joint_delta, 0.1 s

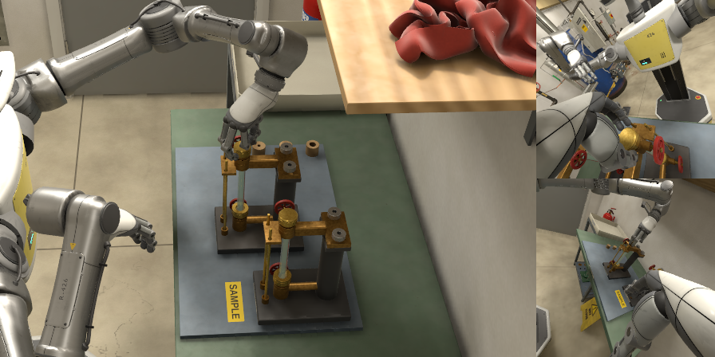R joints 43 89 15 132 -63 93 -153, 313 -260 298, 0 0 -100, 79 61 0, 104, tips 9 -10 133, 25 112 135, 7 113 135, -11 113 131. L joints 100 43 -59 78 139 -100 -70, 584 44 283, 3 0 -100, 77 63 2, 44, tips 14 -21 134, 26 -80 135, 7 -81 135, -11 -43 69. Torso joints 630. Base. Camera 384 -1311 1472, 14 72 -68, 99 -14 5

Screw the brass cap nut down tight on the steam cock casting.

R501501499500500499500500t500500500i500500500 L499514497518497528535499t500500500i500499500m500501500r500500501 B500500500
